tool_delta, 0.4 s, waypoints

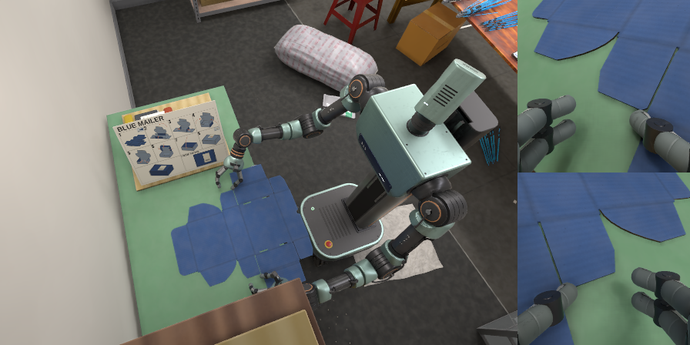R -124 1251 524, -32 69 -65, -93 -37 7, 46, tips 0 -31 145, 12 32 146, -12 32 146. L 22 1252 111, -70 66 26, 61 37 70, 46, tips 0 31 145, 12 -32 146, -12 -32 146. Base. Camera 2038, 2 90 43, 100 -2 0

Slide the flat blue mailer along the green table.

R504497496502499500523t500482501i500505500m500505500 L496502502499499500524t500519500i500495500m500495500 B500500500
